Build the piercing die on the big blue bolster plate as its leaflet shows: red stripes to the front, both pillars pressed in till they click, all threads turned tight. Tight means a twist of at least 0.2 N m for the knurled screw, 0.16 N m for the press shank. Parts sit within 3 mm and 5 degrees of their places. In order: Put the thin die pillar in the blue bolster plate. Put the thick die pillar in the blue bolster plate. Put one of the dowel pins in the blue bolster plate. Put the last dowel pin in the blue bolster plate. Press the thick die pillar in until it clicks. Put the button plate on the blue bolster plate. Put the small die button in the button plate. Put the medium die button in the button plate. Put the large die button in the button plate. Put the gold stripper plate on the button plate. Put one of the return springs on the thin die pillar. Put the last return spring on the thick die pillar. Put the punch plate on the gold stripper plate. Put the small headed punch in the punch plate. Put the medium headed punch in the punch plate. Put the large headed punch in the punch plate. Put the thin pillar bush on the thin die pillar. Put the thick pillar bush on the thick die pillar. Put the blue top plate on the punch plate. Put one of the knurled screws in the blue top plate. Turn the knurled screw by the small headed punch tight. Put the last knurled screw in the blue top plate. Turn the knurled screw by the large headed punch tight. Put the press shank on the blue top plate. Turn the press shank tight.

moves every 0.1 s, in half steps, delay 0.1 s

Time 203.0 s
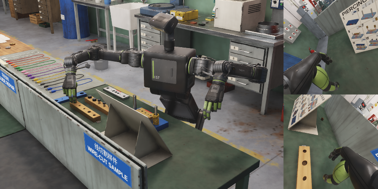C524 R392698703501600500501500400055t515512624i524582625m506582625r490540566l479539559e416658797 L575676603500600500547500588068t515495624i523412625m506411626r490460566l479461559e648653663

R401512534500504500500
R404514533
R413518529499502502500
R429520525501504503500
R455520516e493492480 Le499500502
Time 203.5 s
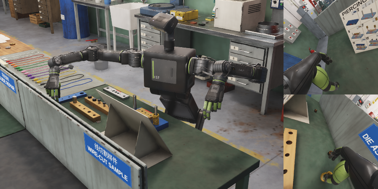C524 R365703712501600500499500400055t515512624i524582625m506582625r490540566l479539559e413657791 L574676603500600500547500588068t515495624i523412625m506411626r490460566l479461559e648653663

R475518509
R489508503
hold
hold
hold
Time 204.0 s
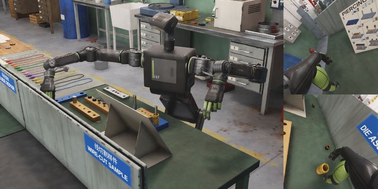C524 R358707714500600500498500400055t515512624i524582625m506582625r490540566l479539559e412656787 L575676603500600500547500588068t515495624i523412625m506411626r490460566l479461559e648653663

hold
R503496499
R504496500
hold
hold
R503498499
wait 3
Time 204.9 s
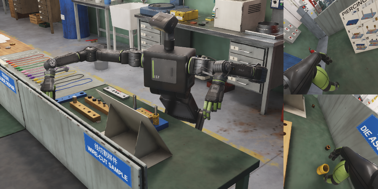C524 R359707714500600500497500400055t515512624i524582625m506582625r490540566l479539559e412656788 L574676603500600500547500588068t515495624i523412625m506411626r490460566l479461559e648653663

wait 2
R501504503
R498514503
R497524505498500499500
R498528503
R501526503
R502522501499502502500
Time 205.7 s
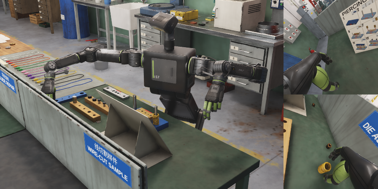C524 R358713715500600500498500400055t515512624i524582625m506582625r490540566l479539559e412657787 L574676603500600500547500588068t515495624i523412625m506411626r490460566l479461559e648653663

R502514501
R502508501500500500500
hold
hold
hold
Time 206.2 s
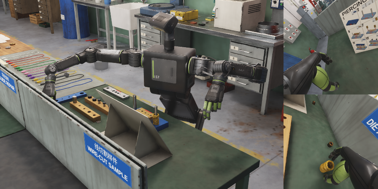C524 R358716715500600500497500400055t515512624i524582625m506582625r490540566l479539559e412658787 L574676603500600500547500588068t515495624i523412625m506411626r490460566l479461559e648653663

Rt500506500i500495500m500495500
hold
Ri500495500m500495500
Rt500504500i500495500m500495500
Rt500504500i500495500m500495500
Rt500504500i500495500m500495500
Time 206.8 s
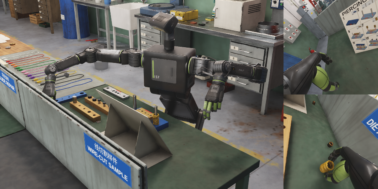C524 R358716715500600500497500400041t515518624i524574625m506575625r490540566l479539559e412658787 L574676603500600500547500588068t515495624i523412625m506411626r490460566l479461559e648653663

Rt500504500i500495500m500495500
Rt500504500i500495500m500495500
Rt500505500i500495500m500495500
Rt501500500i500499500m500498500
Rt501504499i500499499m500499499
Rt501509498i499497499m500497499r500500498l500501498
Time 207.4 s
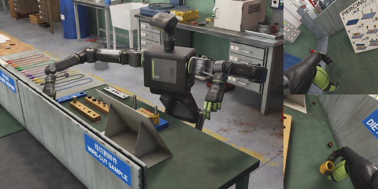C524 R358716715500600500497500400031t515522625i524568626m506568626r490540566l479539559e412658787 L574676603500600500547500588068t515495624i523412625m506411626r490460566l479461559e648653663

Rt501513497i499495499m500495498r500500497l501500497
Rl501500497
Rt500511498i499493499m500494498r500500497l501500497
Rr500500497
Rl500500498
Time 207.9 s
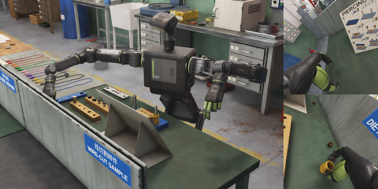C524 R358716715500600500497500400029t515524624i523568625m506568625r490540562l480539555e412658787 L574676603500600500547500588068t515495624i523412625m506411626r490460566l479461559e648653663

Ri500494499r500500497l500500498
hold
R504486497
R510468494r500501498l500501499
R529450484
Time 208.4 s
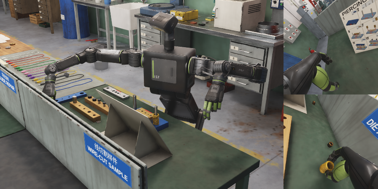C524 R358714714500600500497500400029t514524624i524568626m506568625r491540558l479539553e412657788 L574676603500600500547500588068t515495624i523412625m506411626r490460566l479461559e648653663

R552442472
R570442461500498500500t502512497r499501499l500501499
R577448456
R578452454
R579454452r500502499l500501499
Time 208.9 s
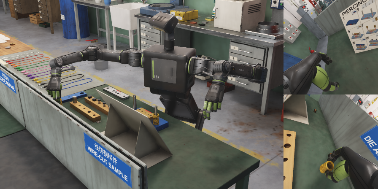C524 R374700705500600499498499400029t515524624i524568626m506568625r490541557l478541551e414656792 L575676603500600500547500588068t515495624i523412625m506411626r490460566l479461559e648653663

R578456454
R572460457500498500500
R560466467
R545474477
R529482484
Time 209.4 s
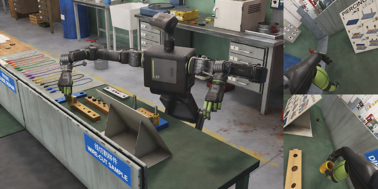C524 R393690693500600499499499400028t515524624i524568626m506568625r490543556l478542550e413655789 L575676603500600500547500588068t515495624i523412625m506411626r490460566l479461559e648653663

hold
hold
hold
hold
hold
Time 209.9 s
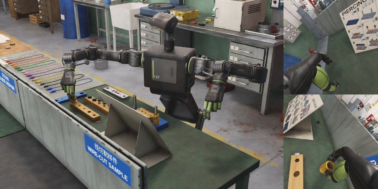C524 R395689692500600499499499400028t515524624i524568626m506568625r490543556l478542550e412655788 L574676603500600500547500588068t515495624i523412625m506411626r490460566l479461559e648653663

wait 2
R499498502 B497499497
B488497488
B475494474
B462492461
B452490452
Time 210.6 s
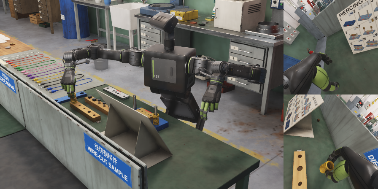C524 R394690706500600500493500400028t515524624i524568626m506568625r490543556l478542550e419655808 L568677607500600501552500585068t515495624i523412625m506411626r490460566l479461559e645653666

B445489445
Rt502511498i498493498m500495499 B441488441
R502500494 B440488439
B443489442
B449490448
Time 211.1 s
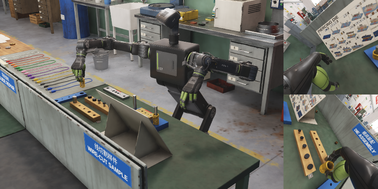C524 R399689764500600499474499403029t515524624i524568626m506567625r490543556l478542550e440655852 L551676633500600500567500574068t515495624i523412625m506411626r490460566l479461559e637653673

B458491457
B469493468
B481496481
hold
hold
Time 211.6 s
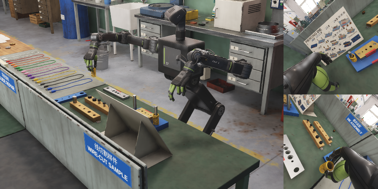C524 R411689805499600499460499408029t515523624i523567626m506567625r490543556l478542550e463655886 L541675653499600500578501563068t515495624i523412625m506411626r490460566l479461559e632653680

hold
hold
R503494506500500500500
hold
hold
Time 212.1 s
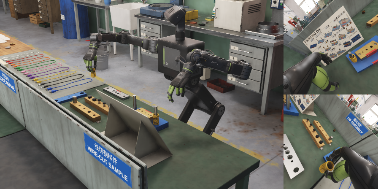C524 R410689804500600500460500408029t515523624i523567626m506567625r490543556l478542550e463655886 L541676652500600500578500563068t515495624i523412625m506411626r490460566l479461559e632653680

hold
R514494479t500512497i499494498
R531492459
R545488439
R555486426
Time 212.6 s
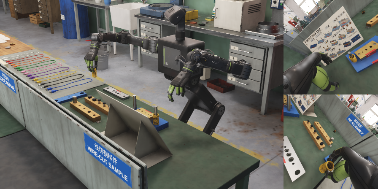C524 R413689799500600500460500408029t515524624i523568625m506567625r490543556l478542550e462655884 L541676652500600500578500563068t515495624i523412625m506411626r490460566l479461559e632653680

R559484418
R562484416500498500500
R562484416e468478446
R559484418
R559484418500500500500
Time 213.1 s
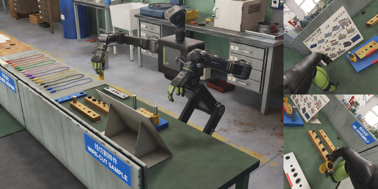C524 R430685775500600500461500408029t515524624i523568625m506567625r490543556l478542550e452650870 L541676652500600500578500563068t515495624i523412625m506411626r490460566l479461559e632653680

R561486418
R561484418
R560484416
R559484418500498500500e484470412
R559484418
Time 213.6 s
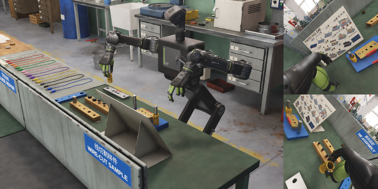C524 R447681751500600500461500408029t515524624i523568625m506567625r490543556l478542550e445644847 L541676652500600500578500563068t515495624i523412625m506411626r490460566l479461559e632653680

R561484418
R561484420
R559484420
R559484418e517472401
R559484418
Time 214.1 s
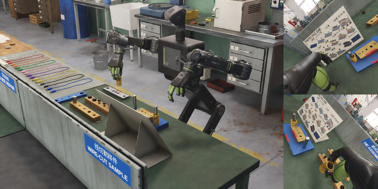C524 R463678728500600500462500407029t515524624i523568625m506567625r490543556l478542550e446637820 L541676652500600500578500563068t515495624i523412625m506411626r490460566l479461559e632653680

R559486420
R559490420500498502500
R557492422
R550496431e541492422
R542502446498500500500e535496441
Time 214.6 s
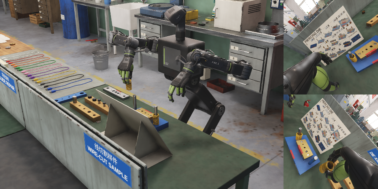C524 R479676705500600501463501407029t515524624i523568625m506567625r490543556l478542550e455634796 L541676652500600500577500563068t515495624i523412625m506411626r490460566l479461559e632653680

R528508467e522502462
R514512483e510506481
hold
R500500502
hold
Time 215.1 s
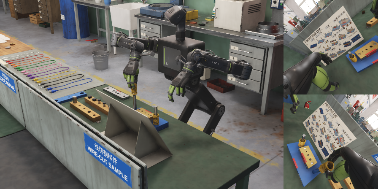C524 R485678697500600500463500407029t515524624i523568625m506567625r490543556l478542550e458634790 L541676652500600500578500563068t515495624i523412625m506411626r490460566l479461559e632653680

R502498502
hold
hold
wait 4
R499496506
hold
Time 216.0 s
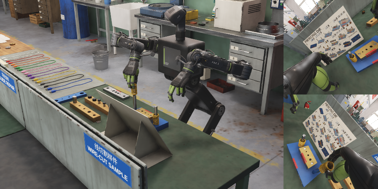C524 R485678697500600500463500407029t515524624i523568625m506567625r490543556l478542550e458634790 L541676652500600500578500563068t515495624i523412625m506411626r490460566l479461559e632653680

Rt501511498i500494499m500495498
hold
hold
R502498502
R502500502498500502500
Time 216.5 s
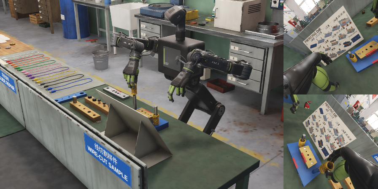C524 R484678698500600500463500407029t515524624i524567625m506567625r490543556l478542550e458634790 L541676652500600500578500563068t515495624i523412625m506411626r490460566l479461559e632653680

R502502502
R502504502498500504500
R502504502
R502506502
R500506504
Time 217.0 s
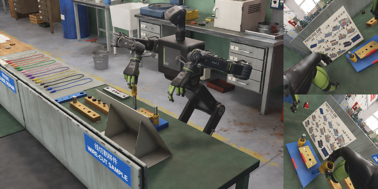C524 R485680697498600499463498407029t515524624i524567625m506567625r490543556l478542550e458635790 L541676652500600500578500563068t515495624i523412625m506411626r490460566l479461559e632653680

R500506504
R500506504
R502506502
R500504502
Rt502511498
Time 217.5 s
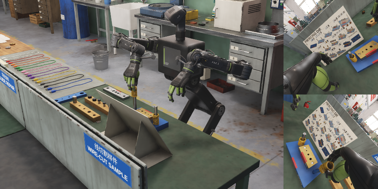C524 R485682697498600499463498407029t515524624i524567625m506567625r490543556l478542550e458636790 L541676652500600500578500563068t515495624i523412625m506411626r490460566l479461559e632653680

hold
hold
R500508504
R500524504
R500538504
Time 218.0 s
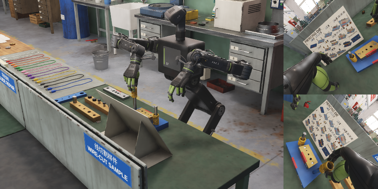C524 R485683697498600499463498407029t515523624i524567625m506567625r490543556l478542550e458637790 L541676652500600500578500563068t515495624i523412625m506411626r490460566l479461559e632653680

R500546504
R500550504e496522498
R500550504e499522494
R500550504e499526494
R500550504e499528494
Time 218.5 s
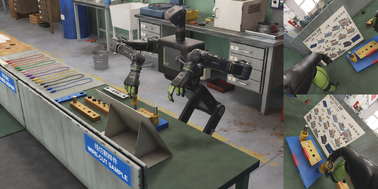C524 R485698698498600499463498407029t516523624i524567625m506567625r490543556l478542550e456644789 L541676652500600500578500563068t515495624i523412625m506411626r490460566l479461559e632653680

R500542504e498524496
R500530504e501520494
R500520504e500510498
R500510504
R500502502
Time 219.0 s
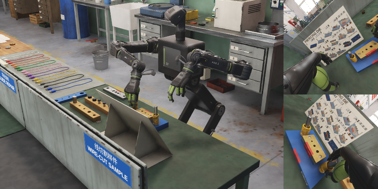C524 R485708698498600499463498407029t516523624i524568625m506567625r490543556l478542550e456649789 L541676652500600500578500563068t515495624i523412625m506411626r490460566l479461559e632653680

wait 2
Rt500508499i499496499m500496499
Rt500503500i500498500m500499500
Rt500499500i500501500m500501500
Rt500497500i500503500m500503500
Rt500495500i500505500m500505500
Rt500492500i500510500m500510500r500498504l500498504
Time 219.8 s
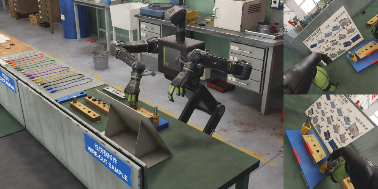C524 R485708698498600499463498407034t516521625i524570626m506569625r490543556l478542550e456649789 L541676652500600500578500563068t515495624i523412625m506411626r490460566l479461559e632653680

Rt500495500i499507500m500508500l500499503
Rt499498500r500498507l501498505
Rr500500504
Rr500500504l500500502
Rr500500502l500500502
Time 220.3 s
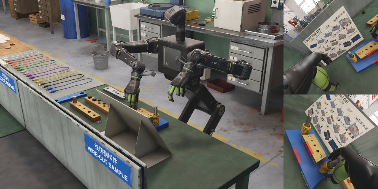C524 R485708698498600499463498407047t515515625i524578626m506578625r490541563l479539556e456649789 L541676652500600500578500563068t515495624i523412625m506411626r490460566l479461559e632653680

Rr500500502
Rr500500502l500500502
Rl500500502
Rr500499501
R500494504t500495500i500506500m500506500 L499498506t500504500i500496500m500497500
R500472504t500486500i500515500m500514500 L487502523
R500446504m500513500l501500500 L473508543502500500500m500497500
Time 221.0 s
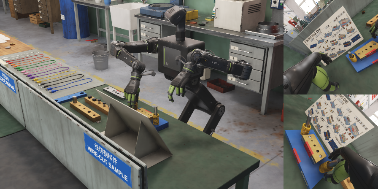C524 R485707698498600499463498407053t515513625i524581626m506581625r490540566l478539559e456649789 L541676653499600500577500563072t515497624i523410625m506410626r490460566l479461559e632653680

R499420506 L459514564502500502500
R496408514500502500500 L449518579502500502500
R479436548498506498500e483464542 L444520586502500502500
R460478584498510496500e464484574 L442520588504500502500
R452504601499514494500e456504592 L440520590504500502500
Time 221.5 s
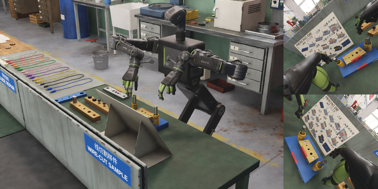C524 R480689707499600498459498409076t515501625i524592626m506592625r490540566l479539559e452639799 L527682674497600503577500563076t515499624i523408625m506408626r490460566l479461559e621650674

R452516601499514494500e461510594 L442520588
R453522599498512496500 L444522586504498502500
R453524599500512496500 L444522584e409482484
R455524600501514494500 L444522586504500502500e403480489
R455524600499514494500 L444520586e396484494
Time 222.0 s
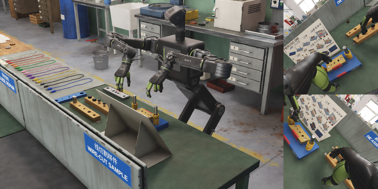C524 R467695734503600496448498415076t515501625i524592626m506592625r490540566l479539559e443644828 L510689698496600505577500564076t515499624i523408625m506408626r490460566l479461559e597645669

R455524600498512496500 L444520586502500502500e389492502
R455524598498512496500 L444522586502500502500e386498509
R455524598498512496500 L442522586504500502500e385500519
R455524598498512496500 L444522584504500502500e388498530
R455524598498512496500 L444522584504500504500
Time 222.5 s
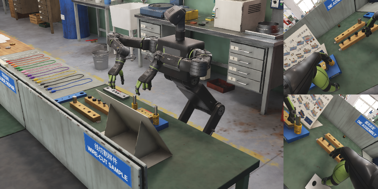C524 R455701759507600493439499421076t515501625i524592626m506592625r490540566l479539559e445649853 L496695719494600508577500564076t515499624i523408625m506408626r490460566l479461559e572644672

R455522596498512496500 L444520584
R457524596496514496500 L446522585502500502500
R457524596496514496500 L447522583502500502500e407512558
R457526594498512496500 L446524583504500504500e417510561
R458528590498512496500 L447526581504500504500
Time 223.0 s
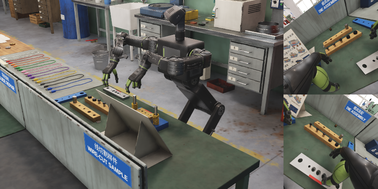C524 R441709788510599489429500430076t515501625i524592626m506592625r490540566l479539559e464657887 L479702746491599510577500564076t515499624i523408625m506408626r490460566l479461559e539647689

R463530580498512498500 L447532579
R471530565498510498500 L449538575504498502500
R481526542 L459544562504498504500
R489520523498502500500e511500507 L471546547502500504500e467558545
R497512510500502500500e508504505 L485538526e485566526
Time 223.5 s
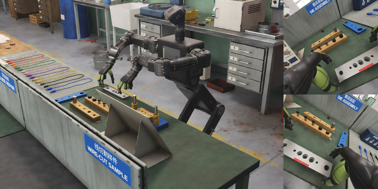C524 R434717803511598487424500435076t515501625i524592626m506592625r490540566l479539559e474658896 L467712763490599512576500565076t515499624i523408625m506408626r490460566l479461559e526654703

L495528509e497556510
L500514502e499532506
L502504500
hold
hold
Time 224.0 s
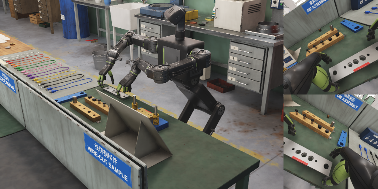C524 R433718804511598487423500436076t515501625i524592626m506592625r490540566l479539559e475659897 L465717766489599513576500564076t515499624i523408625m506408626r490460566l479461559e524666706

hold
hold
R505496494 L504498496
hold
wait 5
R502510498500498500500 L502508500502502500500
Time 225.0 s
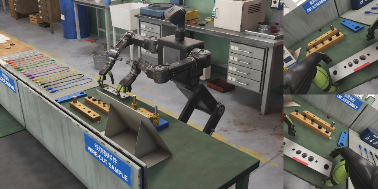C524 R434718803511599487424500436076t515501625i524592626m506592625r490540566l479539559e475659896 L465717766489599513576500564076t515499624i523408625m506408626r490460566l479461559e524666706

R500522500 L504518500502504500500e504526500
R500528500500498500500 L504524498500504500500e508544499
R500528500500498500500 L502524500e508548503
R502522498 L502520500e505540507
R502514498 L502512500e506528503
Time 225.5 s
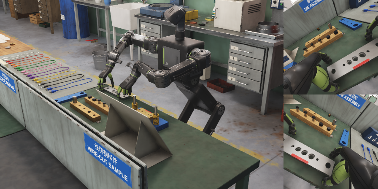C524 R433725803512598487425500434076t515501625i524592626m506592625r490540566l479539559e473659895 L465723766489598514578500563076t515499624i523408625m506408626r490460566l479461559e526675706

L504506500
hold
hold
hold
Rt500503500i500496500m500495501 Lt500494500i500505500m500505500
hold
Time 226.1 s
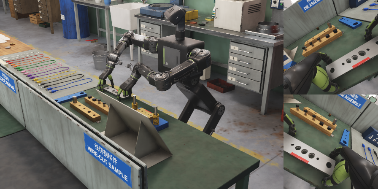C524 R433726803511598487425499434076t515501625i524592626m507592625r490540566l479539559e473659895 L465724766489598514578500563076t515499624i523408625m506407625r490460566l479461559e527677706

R504502500t500503500i500496500 Lt500494500i500505500m500505500
Rt500503500i500496500m499495500 Lt500495500i500505500m500505500
Rt500503500i500496500m499495500 Lt500495500i500505500m500505500
Rt500503500i500496500 Lt500495500i500505500m500505500
Rt500503500i500496500m500495500 Lt500496500i500505500m500505500
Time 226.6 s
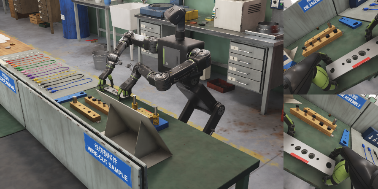C524 R433726803511598486425499434066t515506625i523585626m506588625r490540566l479539559e473659895 L465724766489598513578500563059t515489624i523417625m507414625r490460566l479461559e527677706

Rt500503500i500496500m500495500 Lt500496500i500505500m500505500
Rt500503500i500495500m500495500 Lt500501500i501500500m500505500
Rt500503500i500495500m500495501 Li500499500m500505500
Rt500504500i500495500 Lm500505500
Ri500500499m500495500 Lt500492500i500504500m499503500r500500499
